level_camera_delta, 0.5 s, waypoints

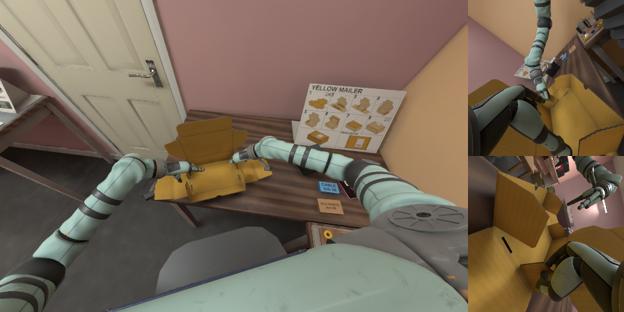R 15 610 404, -19 90 40, -97 -11 -22, 0, tips 15 32 90, 16 44 92, 6 38 53. L -155 527 285, 23 95 20, -89 29 -35, 59, tips 13 10 103, 13 -86 105, 5 -37 63. Base. Head -14 52. Camera 1453, 1 81 58, 100 -1 0

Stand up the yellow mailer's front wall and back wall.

R501507502500500499500t503515493i503485489 L449522443518508482501t500500500i500496498m500499499 B500500500
